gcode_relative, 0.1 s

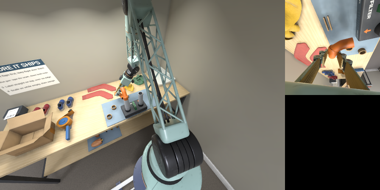R 753 -139 130, 30 48 -83, -78 62 7, 43. Base. Camera 39 156 856, 51 -47 -73, -68 -73 0

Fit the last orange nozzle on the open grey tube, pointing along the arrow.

G91 G1 X-1.7 Y-4.6 Z7.8 A1.7 B1.9 C-2.9 S33.5
